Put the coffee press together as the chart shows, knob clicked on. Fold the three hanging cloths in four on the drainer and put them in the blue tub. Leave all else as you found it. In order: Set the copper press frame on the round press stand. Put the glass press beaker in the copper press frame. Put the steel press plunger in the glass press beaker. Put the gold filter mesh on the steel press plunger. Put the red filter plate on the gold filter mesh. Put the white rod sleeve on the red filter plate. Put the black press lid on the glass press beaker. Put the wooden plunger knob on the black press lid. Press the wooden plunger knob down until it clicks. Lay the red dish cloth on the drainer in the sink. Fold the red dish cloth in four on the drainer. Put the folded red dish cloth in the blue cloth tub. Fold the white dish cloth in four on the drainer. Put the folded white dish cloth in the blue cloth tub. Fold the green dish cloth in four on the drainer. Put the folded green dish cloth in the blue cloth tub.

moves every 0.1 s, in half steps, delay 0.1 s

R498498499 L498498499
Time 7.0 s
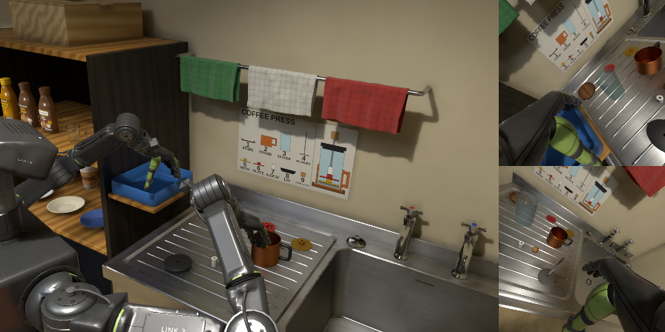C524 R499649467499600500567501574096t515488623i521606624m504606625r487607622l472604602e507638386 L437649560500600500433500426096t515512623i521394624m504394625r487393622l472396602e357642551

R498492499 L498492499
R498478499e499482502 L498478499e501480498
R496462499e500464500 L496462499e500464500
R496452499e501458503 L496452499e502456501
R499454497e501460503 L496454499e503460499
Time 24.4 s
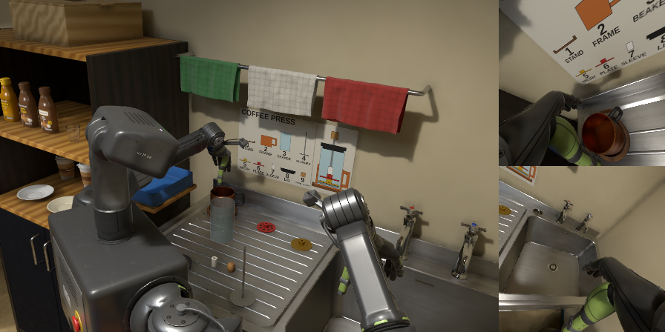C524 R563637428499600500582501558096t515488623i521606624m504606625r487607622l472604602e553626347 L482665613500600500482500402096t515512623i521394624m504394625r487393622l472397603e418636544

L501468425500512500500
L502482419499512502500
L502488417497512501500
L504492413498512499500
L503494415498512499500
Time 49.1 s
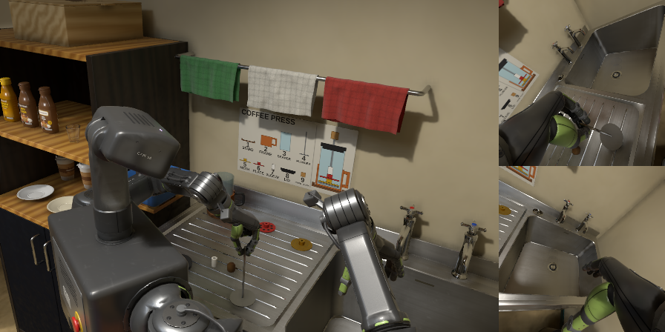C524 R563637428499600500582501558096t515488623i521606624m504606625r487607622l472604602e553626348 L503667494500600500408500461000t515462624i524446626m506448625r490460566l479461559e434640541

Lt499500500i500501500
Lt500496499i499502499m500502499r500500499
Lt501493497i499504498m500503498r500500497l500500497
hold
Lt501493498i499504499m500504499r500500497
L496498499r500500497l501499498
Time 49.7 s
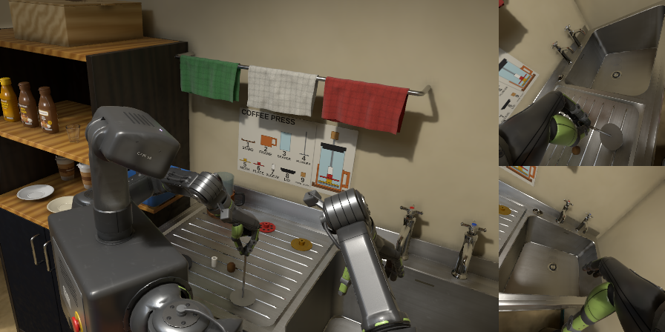C524 R563637428499600500582501558096t515488623i521606624m504606625r487607622l472604602e553626348 L503667494500600500408500461000t516457623i524450625m506451624r490460564l479461557e434640541

Lr500500497l501499498
Lm499502499l500500498
Lt500501500i500498500m500497500r500499500l501500500
Lt499509500i500492500m500489500r500500503l501501502
Lt499514501i501487501m500483501r500500504l501502503
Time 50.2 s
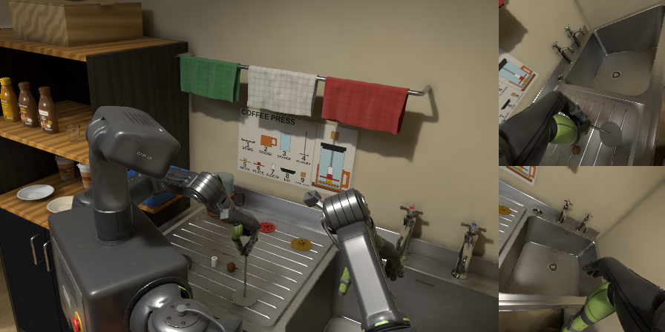C524 R563637428499600500582501558096t515488623i521606624m504606625r487607622l472604602e553626348 L503667494500600500408500461000t516457623i523449625m506450624r490460561l479460555e434640541

Lt499513501i501490500m500485501r500499503
Li500489500m500489501r500500502l500500502
Li499491499m500494500r500500502
hold
Ll500500501
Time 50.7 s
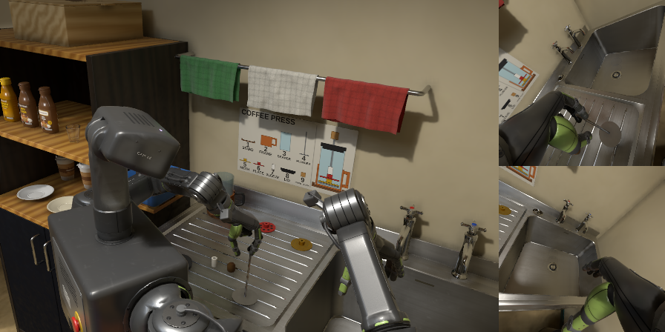C524 R563637428499600500582501558096t515488623i521606624m504606625r487607622l472604602e553626348 L503667494500600500408500461025t515471624i524432625m506431625r490460566l479462558e434640541

Lm501501500
Li500500501m501502500l500499501
Li500501501m501503500
Li500501501m500503500
Li500501501m500503500
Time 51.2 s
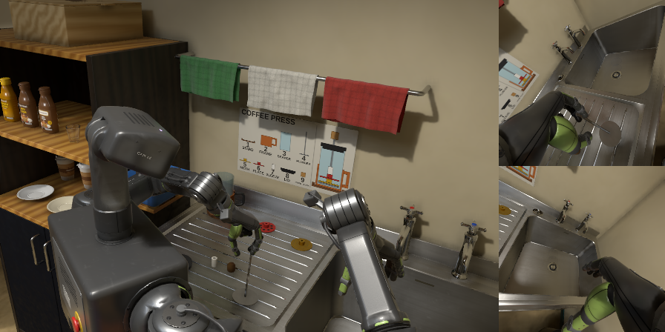C524 R563637428499600500582501558096t515488623i521606624m504606625r487607622l472604602e553626348 L503667494500600500408500461024t515472624i524433625m507433625r490460566l479461560e434640541

Li500501500
Li500501500m500502500
hold
Li500496500
Li499496500
Li499495501
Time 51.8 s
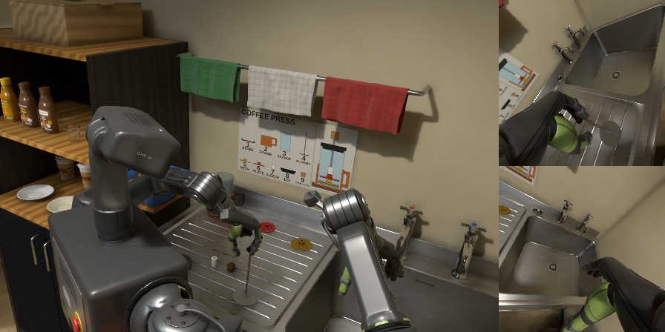C524 R563637428499600500582501558096t515488623i521606624m504606625r487607622l472604602e553626348 L503667494500600500408500461024t515472624i524431625m506435626r490460566l479461560e434640541

Li499494501
Li500494501
Li499497500
Li499498499
Li499498499
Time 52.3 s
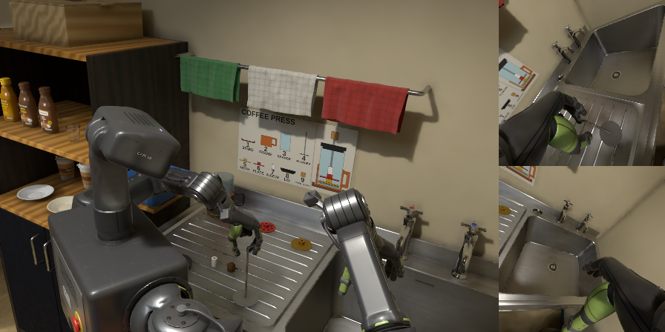C524 R563637428499600500582501558096t515488623i521606624m504606625r487607622l472604602e553626348 L503667494500600500408500461027t515472624i522425626m506435626r490460566l479461560e434640541

Li499497500
Li499496500
Li499496500
Li500496500
Li500496500
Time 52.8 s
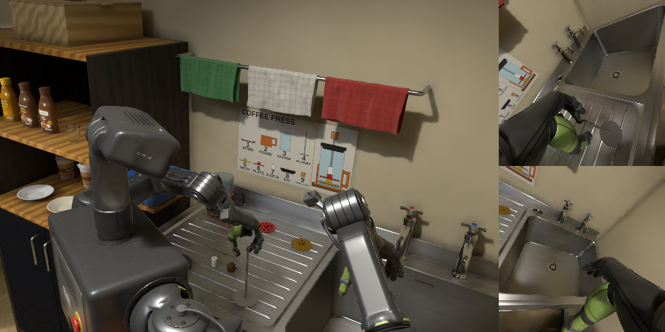C524 R563637428499600500582501558096t515488623i521606624m504606625r487607622l472604602e553626348 L503667494500600500408500461030t515472624i521419626m506435626r490460566l479461560e434640541

L498490499
L498472499
L498462499
L498462499
L498472499
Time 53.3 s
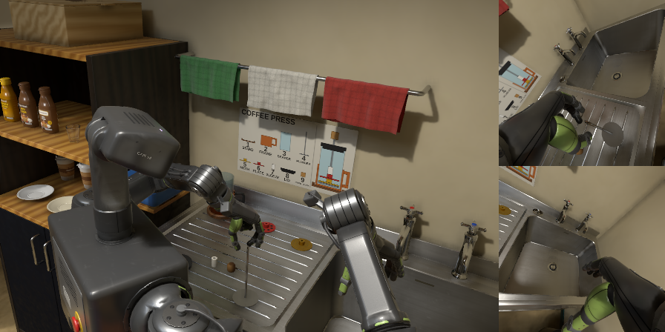C524 R563637428499600500582501558096t515488623i521606624m504606625r487607622l472604602e553626348 L503662494500600500408500461031t515472624i521417626m506435626r490460566l479461560e435638541

L498486499
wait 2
Li500499499
Lt499504501i499496500m500504497
Lt499516503i497489501m499515485
Lt500530501i498484500m499520469
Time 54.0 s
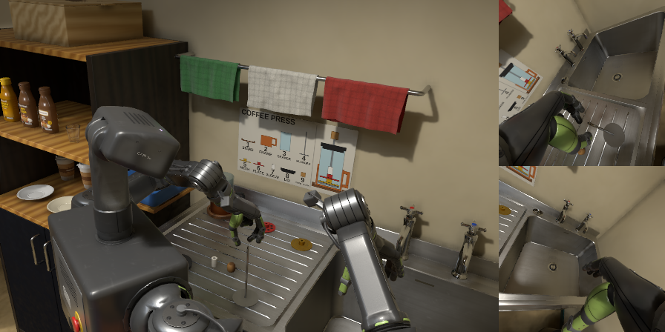C524 R563637428499600500582501558096t515488623i521606624m504606625r487607622l472604602e553626348 L503659494500600500408500461034t515475625i521413626m506439623r490460566l479461560e436636541

Lt501533497i496486498m499515460
Lt501524496i498490498m501505471
Li497495498m501501486
Lm501501494
Li499499500m500500495
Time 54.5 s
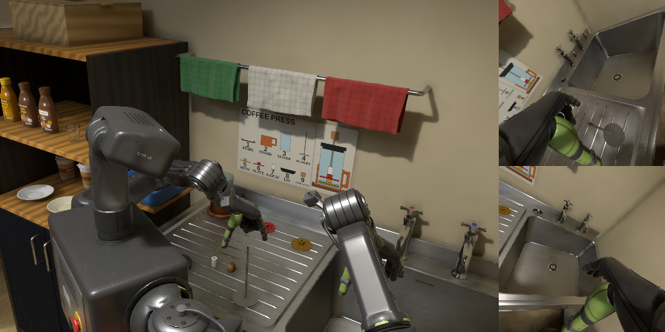C524 R563637428499600500582501558096t515488623i521606624m504606625r487607622l472604602e553626348 L503659494500600500408500461071t515512623i516395624m506457578r490460566l479461560e436636541

hold
Lt500491502i500516502
L504502501t500488502i500517502
L508508501503500499500t500486501i500514501
L509512499t500489500i500511500
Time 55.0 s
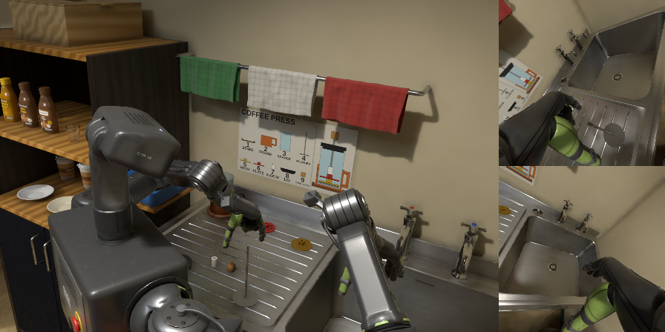C524 R563637428499600500582501558096t515488623i521606624m504606625r487607622l472604602e553626348 L504660494500600500408500461054t515502625i515410626m506457574r490460566l479461560e437636541

L506512500t500491500i500510500
L502514501t500490500i500510500
L498514499t500490500i500512500
L496514500t500491500i500512500
L496514500t500491499i500507499
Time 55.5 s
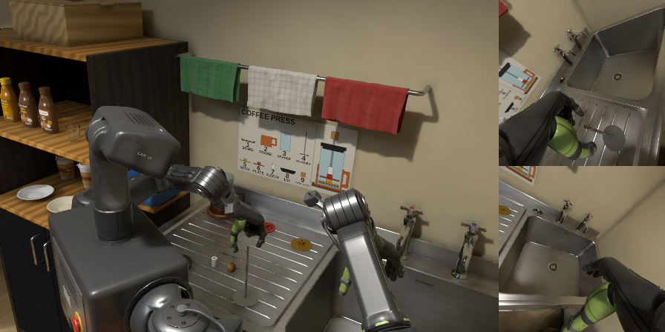C524 R563637428499600500582501558096t515488623i521606624m504606625r487607622l472604602e553626348 L506664494500600501408500461029t515486625i515427626m506457574r490460566l479461560e436639541

L498516499t500491499i500506499
L498512499t500490500
Lt500499500i500504500r500500499
Lt499500500i500501500r499500500
Lt500498500
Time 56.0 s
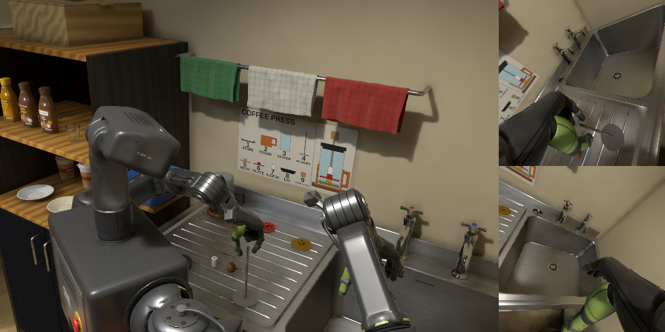C524 R563637428499600500582501558096t515488623i521606624m504606625r487607622l472604602e553626348 L506667494500600501408500461015t515476624i516435625m506457574r490460566l479461560e436640541

Lt500492499i500504499m500499499r500500499l500500499
Lt500499500i499500500m500499500r500499500l500501500
Lt500497499i500504499r500500499l500500499
L498500499t500500501i500499500m500500501r500500501l500500501
Lt500495499i500503499m500500499r500500499l500500499
Lt501491498i501507498m500500497r500500497l501500497
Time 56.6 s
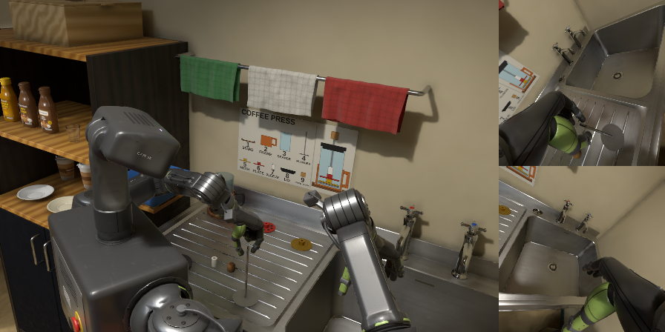C524 R563637428499600500582501558096t515488623i521606624m504606625r487607622l472604602e553626348 L506667494500600501408500461010t515471624i516437624m506456574r490460566l478461559e436640541

Lt500501500i499497501m500500501r500500501l501500500
Lm500500502r500500502
Ll500500502
hold
hold
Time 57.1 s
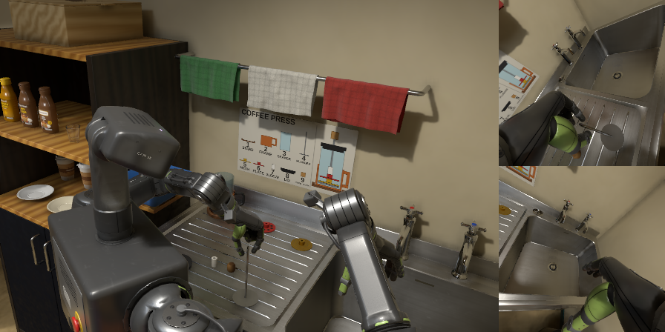C524 R563637428499600500582501558096t515488623i521606624m504606625r487607622l472604602e553626348 L506667494500600501408500461011t515471624i515435625m506456574r490460566l479461560e436640541

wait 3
Lt500495500i501505500
hold
Li501505500
Lt500496500i500505500
Li500505500
Lt500497500i500505500
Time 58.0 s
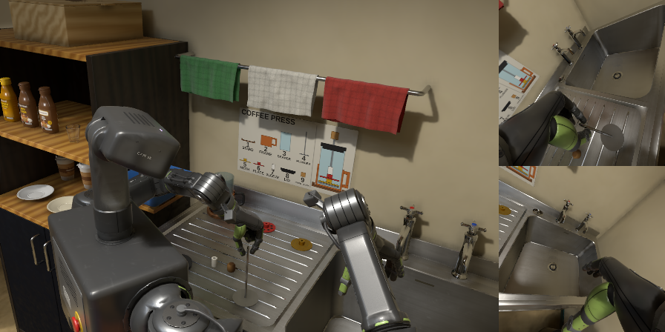C524 R563637428499600500582501558096t515488623i521606624m504606625r487607622l472604602e553626348 L506667494500600501408500461001t515465624i516442626m506456574r490460566l479461560e436640541

Lt500496500i501505500
Li501505499
Lt500499500i501504499
Lt500493498i501508497m500500498r500500498l500500499
Lt501487495i502513495m500500497r500500497l501500497
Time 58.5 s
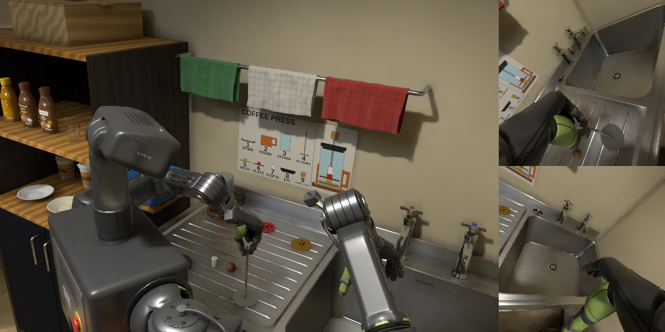C524 R563637428499600500582501558096t515488623i521606624m504606625r487607622l472604602e553626348 L506667494500600501408500461000t515463625i517446626m506456574r490460566l479461559e436640541

Lt501486494i502514494m500500497r500500497
Lt502485495i503515495m500500497r500500497l501499497
Lm500500497r500500497
Li502514494m500500497r500500497l500500498
Lm500500497r500500497l500500498
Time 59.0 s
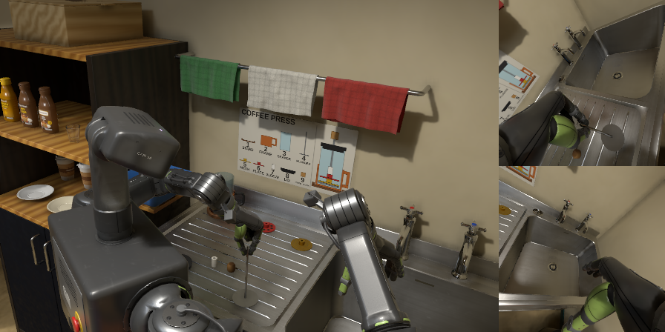C524 R563637428499600500582501558096t515488623i521606624m504606625r487607622l472604602e553626348 L506667494500600501408500461000t515463624i519448626m506456569r490460561l479460555e436640541

hold
L498494499t503485495m500500497r500499497l500499498
L497486501e502486501
L497480501t504485495m500500497l500499498
L498476499m500499498r500499499
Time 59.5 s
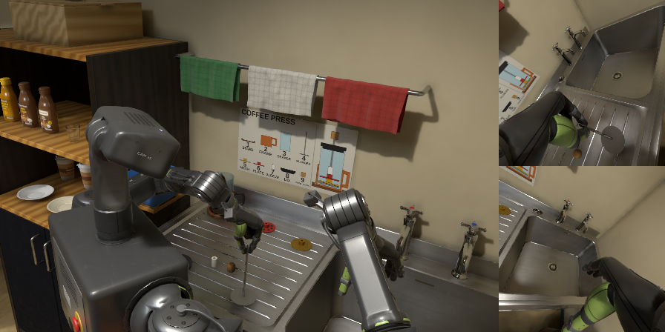C524 R563637428499600500582501558096t515488623i521606624m504606625r487607622l472604602e553626348 L506665494500600501408500461000t515463624i516447625m506456564r490459557l478459552e436638541

L496474499
L498472499
L498476499i502513495m500500499r499499499l500499499
hold
hold
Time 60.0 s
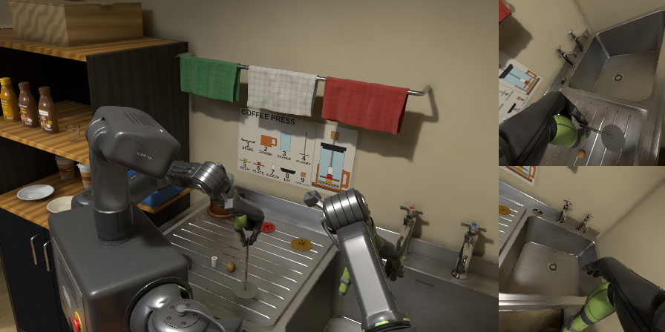C524 R563637428499600500582501558096t515488623i521606624m504606625r487607622l472604602e553626348 L506660494500600501408500461000t515462624i516447626m506455563r490458556l478458551e437636541

hold
L495482507500498500500
L494466515500494500500
L496456522500492500500
L494454526500490500500
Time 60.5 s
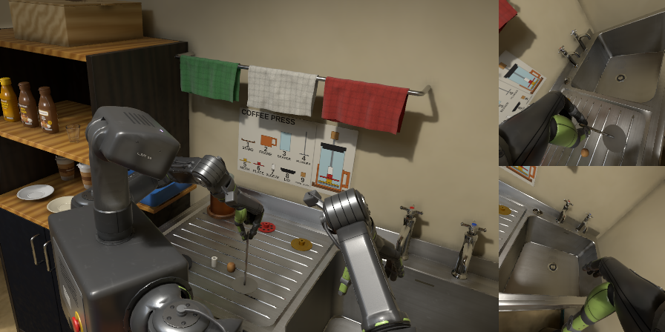C524 R563637428499600500582501558096t515488623i521606624m504606625r487607622l472604602e553626348 L505655496500600501409500459000t516462624i516446626m506455563r490458556l478458551e437634541

L491452533500490500500
Re499500502 L490450541500490500500e474462507
L489454549498488499500e460456508
L486462557500484500500
L484468563500482500500
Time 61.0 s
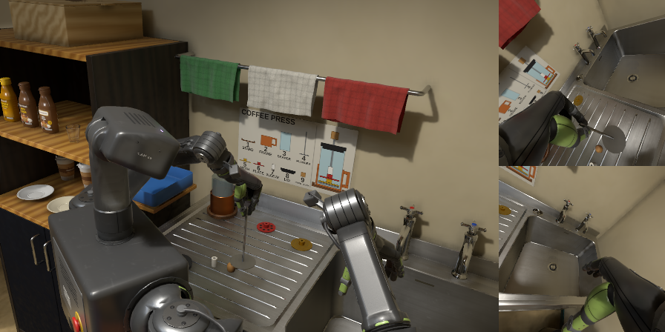C524 R563637428499600500582501558096t515488623i521606624m504606625r487607622l472604602e553626347 L503642509500600500415500448000t516462624i516446626m506455563r490458556l478458551e429624543

L485474565500480500500
L485480565500480500500
L485482565500482500500
L485484567500482500500
L485484567503482499500
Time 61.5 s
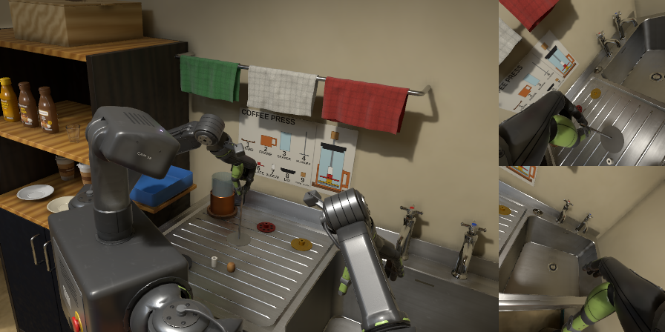C524 R563637428499600500582501558096t515488623i521606624m504606625r487607622l472604602e553626347 L500637528500600499426499433000t516462624i516446626m506455563r490458556l478458551e421623544

L485484567503482499500
L485484567500482500500
L485486567500482500500
L485486567502484501500
L483484566502484501500e487492499
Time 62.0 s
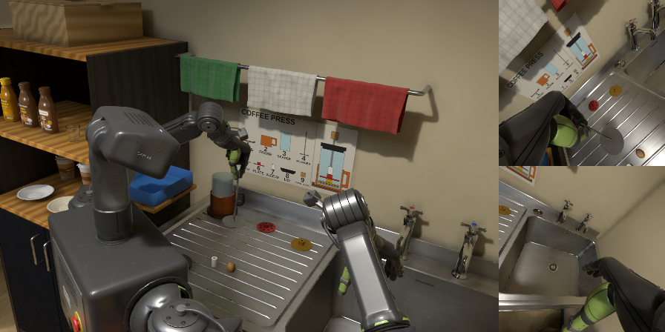C524 R563637428499600500582501558096t515488623i521606624m504606625r487607622l472604602e553626347 L496634547500600500438499422000t516462624i516446626m506455563r490458556l478458551e416623544

L483484564501482498500e492490499
L485484565501482498500e492490499
L485484565502482501500e498492499
L485484565502482501500
L485486565500482500500
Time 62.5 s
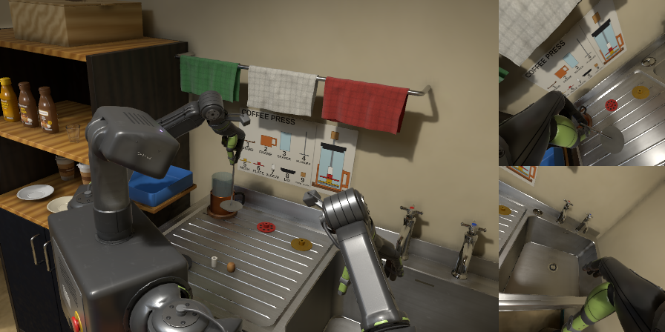C524 R563637428499600500582501558096t515488623i521606624m504606625r487607622l472604602e553626347 L492630566499600500452499412000t516462624i516446626m506455563r490458556l478458551e415620544

L485484565501482498500
L485484565503482499500
L483488566502482501500
L483490564502482501500
L483490564503486499500
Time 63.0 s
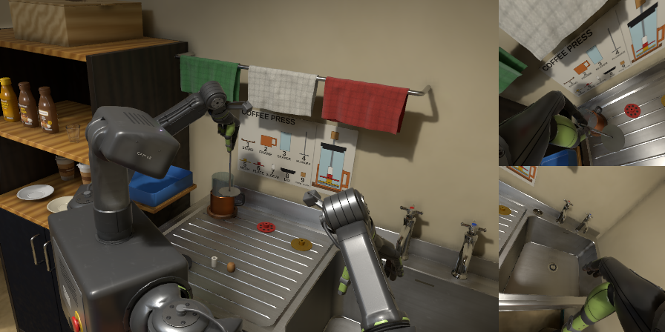C524 R563637428499600500582501558096t515488623i521606624m504606625r487607622l472604602e553626348 L488627585500600499468499405000t516462624i516446626m506455563r490458556l478458551e418618544

L483490566503490499500
L483492566500492500500
L484496563500492500500
L486498559503492499500
L485496554503492499500
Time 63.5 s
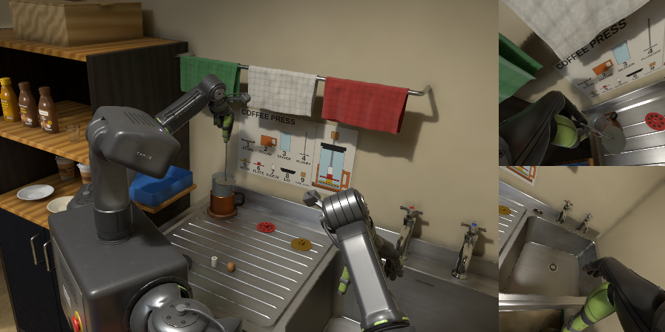C524 R563637428499600500582501558096t515488623i521606624m504606625r487607622l472604602e553626347 L484627603500600499476499403000t516462624i516446626m506455563r490458556l478458551e423616543

L486496546502492501500
L487496538502494501500
L490496532503496499500
L492496527503496499500
L495496519502496501500
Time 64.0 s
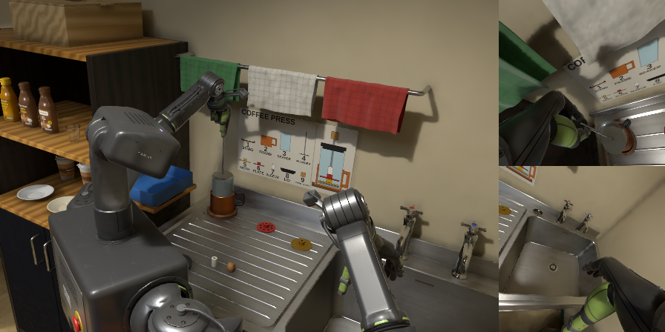C524 R563637428499600500582501558096t515488623i521606624m504606625r487607622l472604602e553626347 L481627614500600499481500402000t516462624i516446626m506455563r490458556l478458551e428613542

L494498515
hold
L498496499
hold
hold
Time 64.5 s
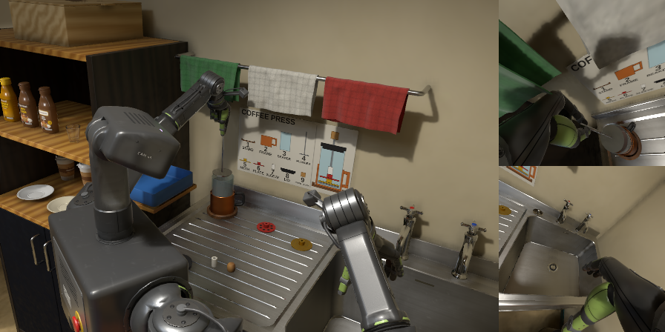C524 R563637428499600500582501558096t515488623i521606624m504606625r487607622l472604602e553626347 L480627617500600500482500402000t516462624i516446626m506455563r490458556l478458551e431611541

hold
hold
L500496496
L500496494
hold
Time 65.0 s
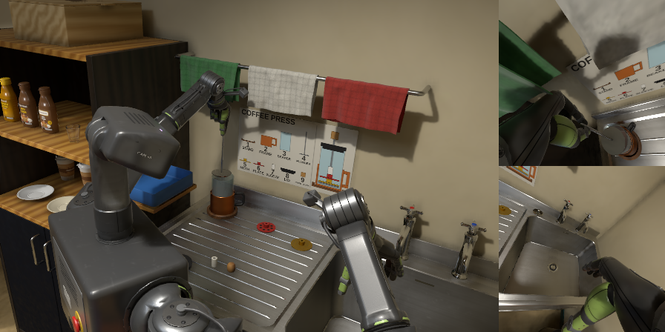C524 R563637428499600500582501558096t515488623i521606624m504606625r487607622l472604602e553626347 L480627617500600500482500402000t516462624i516446626m506455563r490458556l478458551e431611541

hold
hold
L502500501
L505502504
L504506501
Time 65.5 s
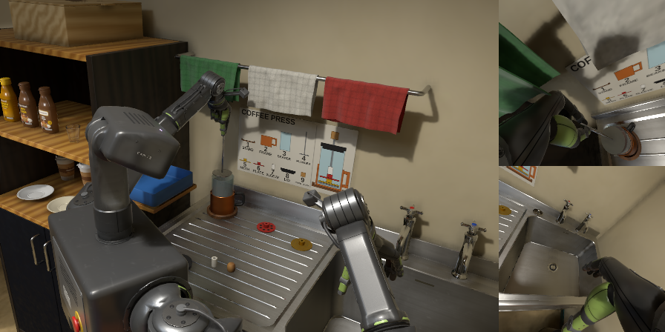C524 R563637428499600500582501558096t515488623i521606624m504606625r487607622l472604602e553626347 L481627617500600500482500402000t516462624i516446626m506455563r490458556l478458551e432611541

L501510498
L499512497
L499512497
L500512496
L498512495
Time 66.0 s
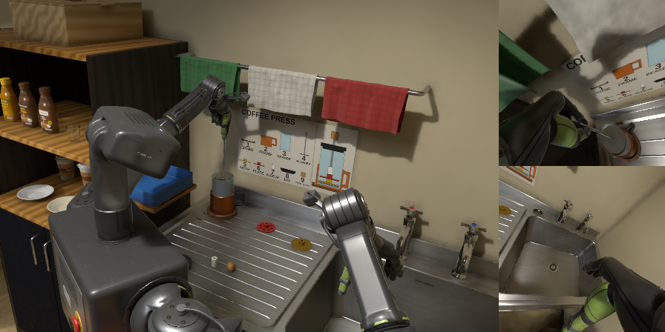C524 R563637428499600500582501558096t515488623i521606624m504606625r487607622l472604602e553626347 L482631618500600500482500402000t516462624i516446626m506455563r490458556l478458551e431613541

L497510497
L499512497
L500512496
L500510496
hold
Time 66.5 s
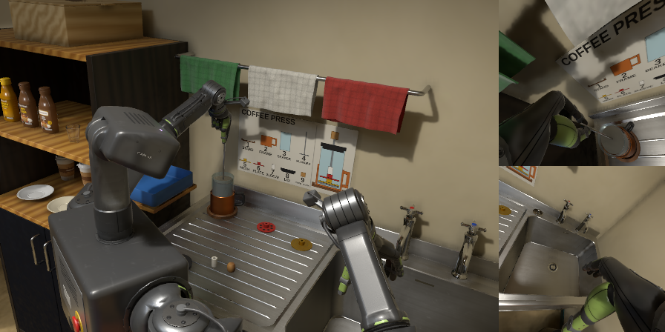C524 R563637428499600500582501558096t515488623i521606624m504606625r487607622l472604602e553626347 L482635618500600500482500402000t516462624i516446626m506455563r490458556l478458551e429616542

L497500497
hold
hold
L499510497
L499526497
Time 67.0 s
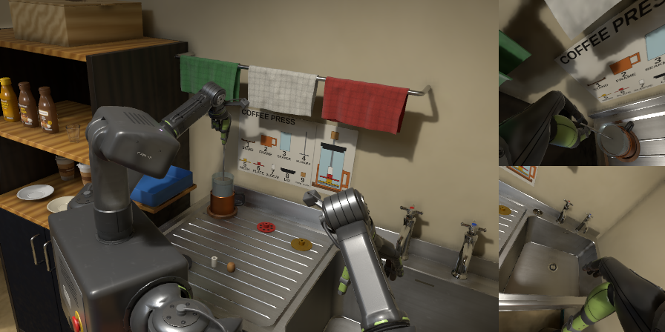C524 R563637428499600500582501558096t515488623i521606624m504606625r487607622l472604602e553626347 L481636618500600500482500402000t516462624i516446626m506455563r490458556l478458551e428618543

L499536497
L499540497498500499500
L499540497
L500540496
L500540496
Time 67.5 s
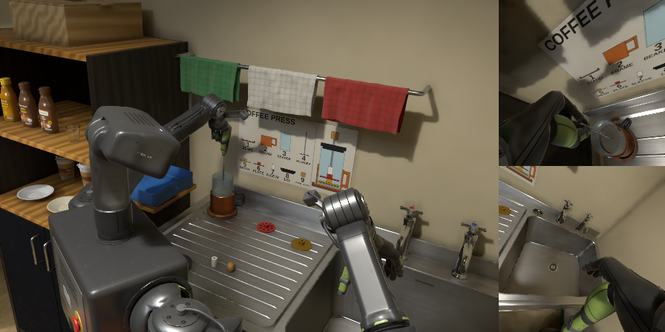C524 R563637428499600500582501558096t515488623i521606624m504606625r487607622l472604602e553626347 L482647618500600499482499402000t516462624i516446626m506455563r490458556l478458551e426623543

L499536497
L497532497e490514503
L500530496e489510500
L499526497
L499522497
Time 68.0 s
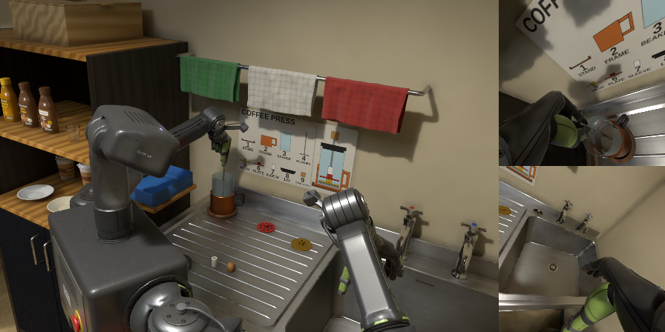C524 R563637428499600500582501558096t515488623i521606624m504606625r487607622l472604602e553626347 L481658618500600500482499402000t516462624i516446626m506455563r490458556l478458551e422628544

L500518496
L499514497
L499510497
L499508497
hold
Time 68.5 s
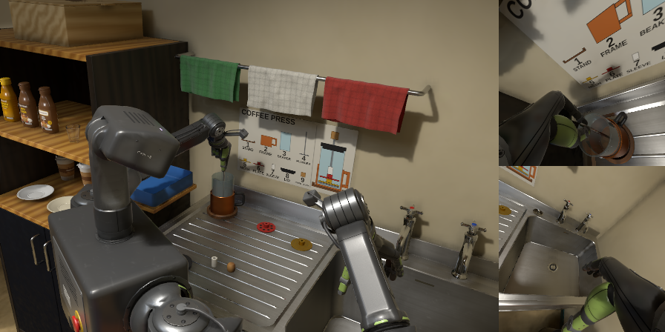C524 R563637428499600500582501558096t515488623i521606624m504606625r487607622l472604602e553626347 L482662618500600499482499402000t516462624i516446626m506455563r490458556l478458551e421630544

hold
hold
Lt501492498i501507498
Lt500499500i500501500
Lt500502500i500498500
Lt500504499i499496499
